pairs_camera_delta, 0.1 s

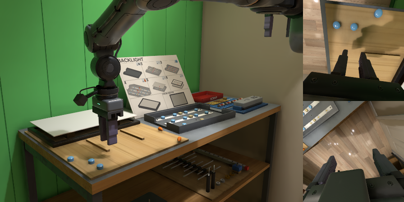R 490 -258 1008, 0 97 22, 95 -7 31, 94. L -126 109 769, 1 97 23, -62 -18 76, 30. Base. Camera 342, 0 -97 -22

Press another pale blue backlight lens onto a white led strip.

R: position x=+0 y=-1 z=+0 | L: position x=-30 y=+13 z=-32 rotation rx=-0.1 ry=-0.1 rz=+0.2
